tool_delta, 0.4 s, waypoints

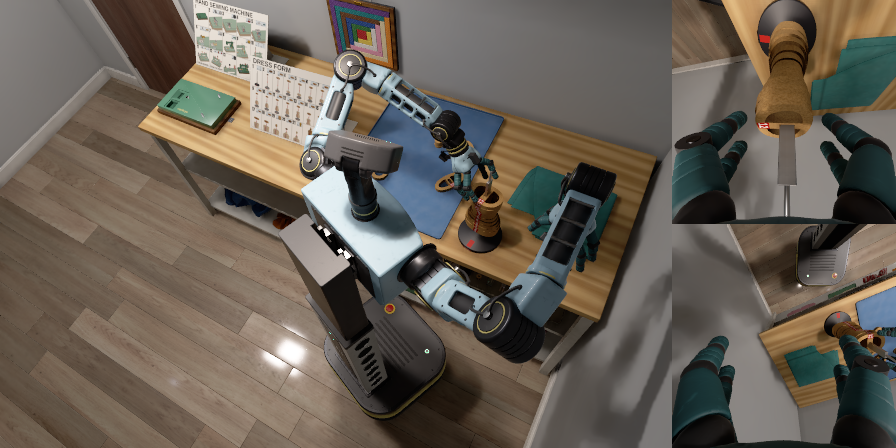R 339 1014 512, 0 100 0, -59 0 80, 112, tips 19 -66 131, 19 66 131, -19 66 131, -19 -66 131. L 228 1231 822, 43 81 -40, 67 1 74, 78, tips 17 47 131, 19 -46 131, -19 -50 131, -19 50 131. Base. Camera 1504, -14 85 51, 99 16 0

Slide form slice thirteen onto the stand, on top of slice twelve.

R500500500500500500500i500500500m500500500 L582534452485499478503t501501500i500497500m500501500r500499500 B500500500
